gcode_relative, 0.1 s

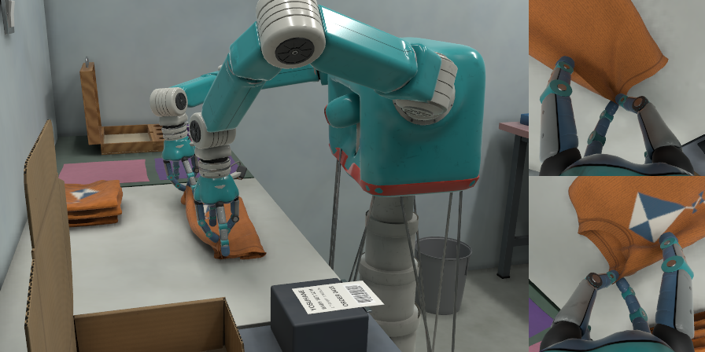R 496 -113 49, -15 -2 -99, 93 34 -15, 0, tips 0 -6 124, 76 0 122, 0 8 123, -83 0 119. L 424 221 49, -3 0 -100, -99 -14 3, 0, tips 0 7 124, 76 0 122, 0 -6 124, -75 0 122. Base. Camera 443 1283 484, -10 -95 -28, -99 10 0

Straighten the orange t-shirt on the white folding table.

T1 G91 G1 X1.5 Y0.1 Z-4.2
T2 G91 G1 X-0.5 Y0.2 Z-3.5 A0.1 B-0.7 C0.4 S0.0
